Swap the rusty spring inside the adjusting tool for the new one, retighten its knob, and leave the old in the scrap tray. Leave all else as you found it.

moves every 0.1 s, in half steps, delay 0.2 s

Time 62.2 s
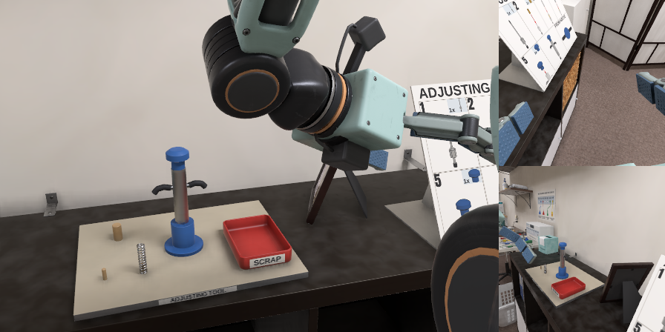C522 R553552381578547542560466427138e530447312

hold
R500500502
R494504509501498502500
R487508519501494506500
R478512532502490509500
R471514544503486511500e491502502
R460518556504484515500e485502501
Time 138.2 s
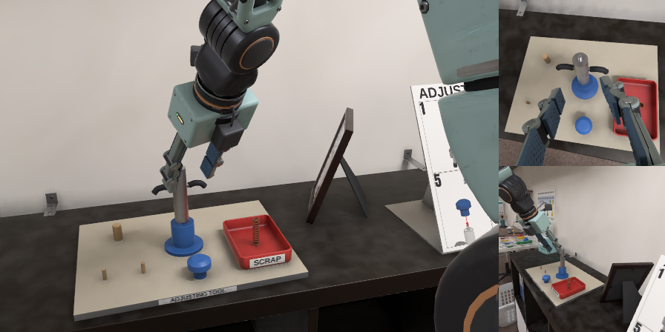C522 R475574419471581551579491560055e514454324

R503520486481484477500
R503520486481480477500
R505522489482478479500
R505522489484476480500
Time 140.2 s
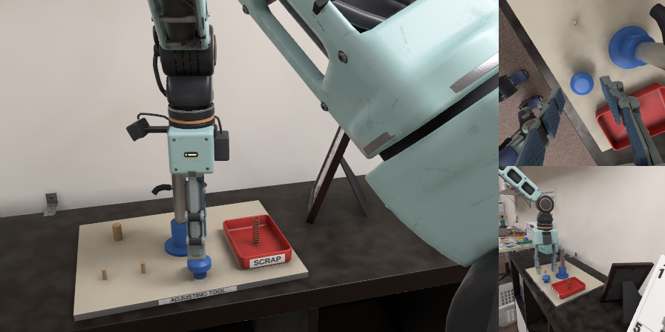C522 R478596410500600500492500600055e487476338

R500512500
R500524500
R502534500
R502536500
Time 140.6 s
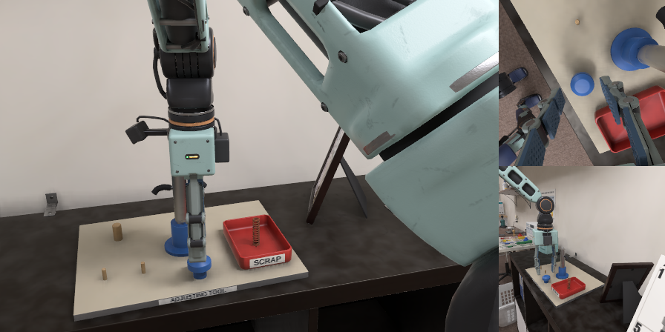C522 R478597410500600500490500600055e487476338

R500532500500500498500
R500522500500500498475
R500510500
R500504502
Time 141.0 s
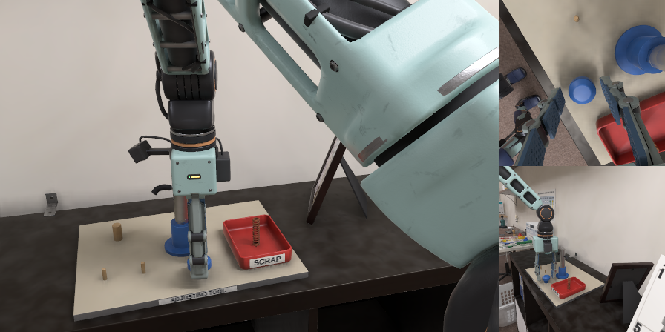C522 R479605410500600500490500600055e485480341

hold
hold
hold
R500502500500500500493
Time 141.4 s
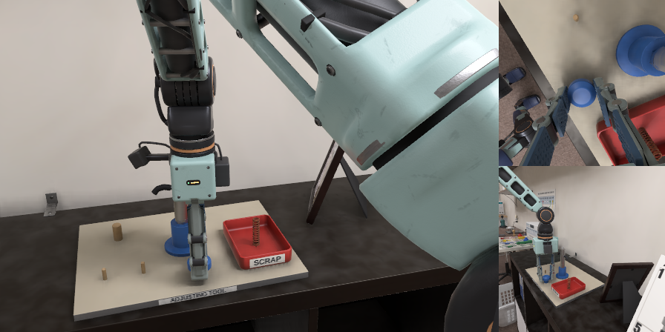C522 R479606410501600500490500600036e485481342

R500502500500500500504
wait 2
R500488500
R500472500
R500448500500496502500
R500436498500490502500e508472475
R500430500500480500500e503474472
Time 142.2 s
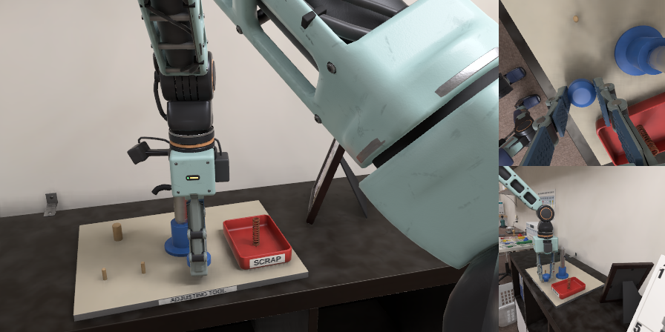C522 R478603410501600500490500600036e486479340

R498434500500472500500e506476475
R500436500500468500500e506480477
R502438500498468500500e507482479
R500434500499466498500e511480482
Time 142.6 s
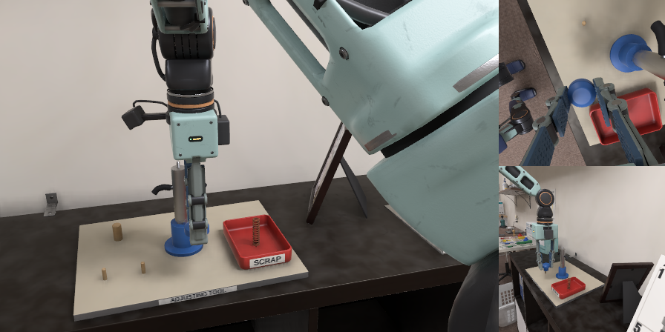C522 R478589410500600500476500597036e488473335

R500434500500466498500e507484479
R500434500500466500500e503486478
R498436501500466500500e500490484
R496446509500466500500e503494495
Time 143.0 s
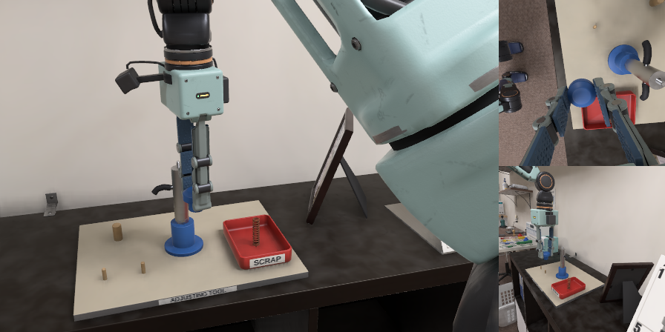C522 R479574410500600500452500588036e489469330

R494458517500466500500
R492470525500466500500
R488480532500466500500
R484490539500466500500
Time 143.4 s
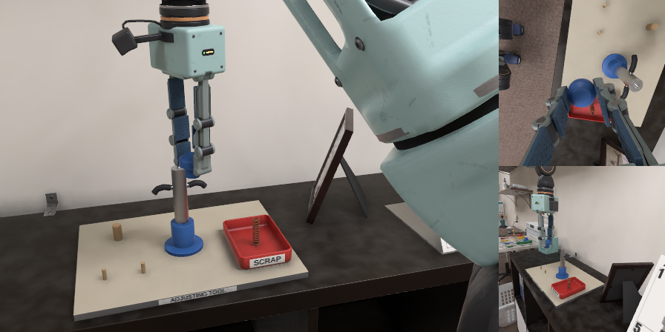C522 R478562412500600500431500572036e491467328

R481496545500466500500
R480498549500466500500
R480500547502468500500
R481502543501470502500
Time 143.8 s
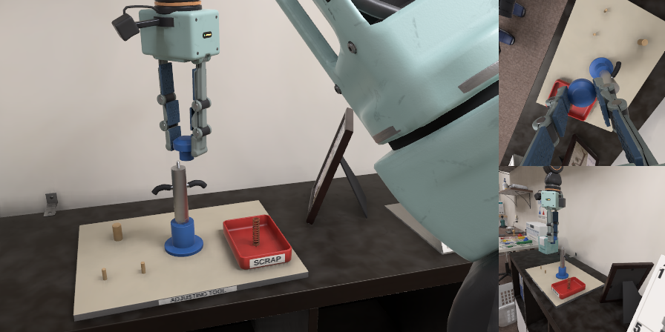C522 R474559420500600499414501552036e491471336

R485504535501474502500
R489512530502480500500
R491520520500486500500
R496524509500492500500
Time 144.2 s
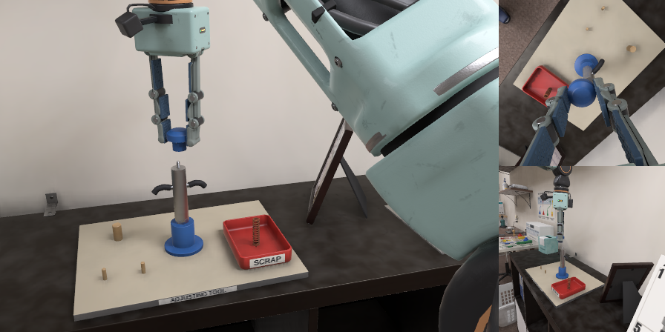C522 R471560429500600500405500531036e491478345

R499522504
R498512500
hold
hold
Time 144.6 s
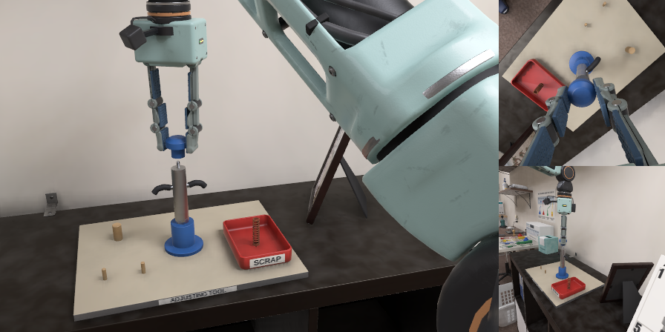C522 R469564432500600499403500524036e491482348

hold
hold
R500504500
R500508500
R500512500
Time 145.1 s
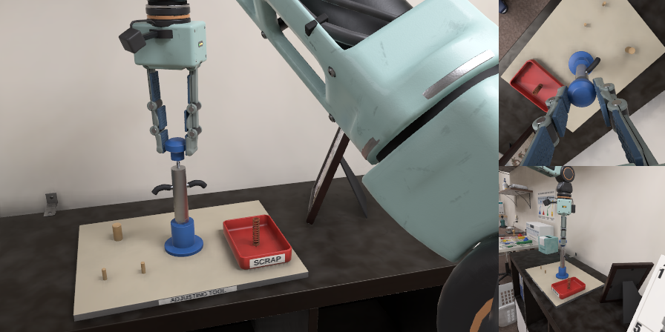C522 R469565432500600500403500524036e491482348

R500512500
R500510500
R500508500
hold
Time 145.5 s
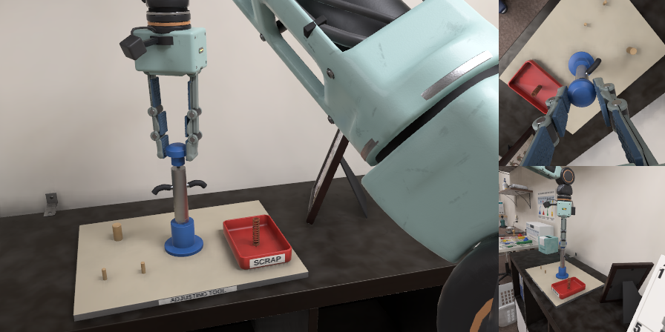C522 R469567432500600500403500524036e490482348

hold
R500502500500546500500
R500502500500592500500
R500502502500604500500
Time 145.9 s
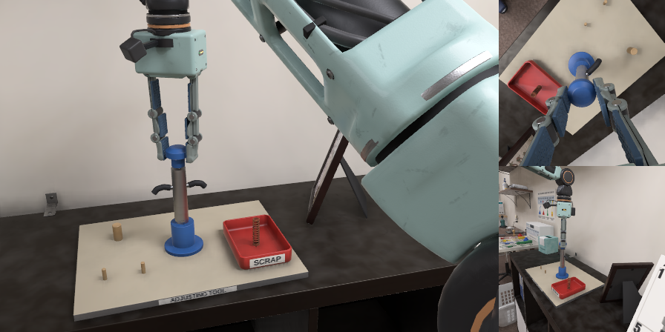C522 R469568432500600500404500529036e490483348

R500502502500606500500
R500502502500606500500
R500502500500604500500
R500502500502608500500
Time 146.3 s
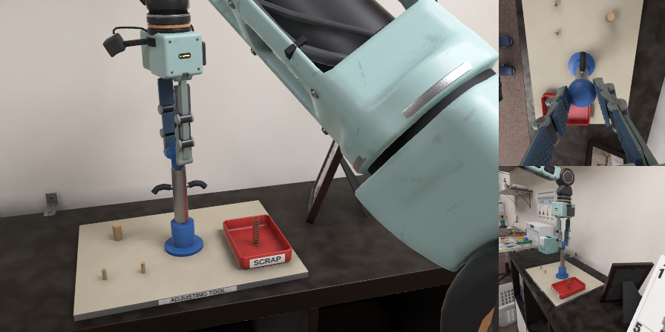C522 R469568432500600499454501589036e486485347

R500502502502606500500
R500502502500608500500
R500502502500608500500
R500502502500606500500
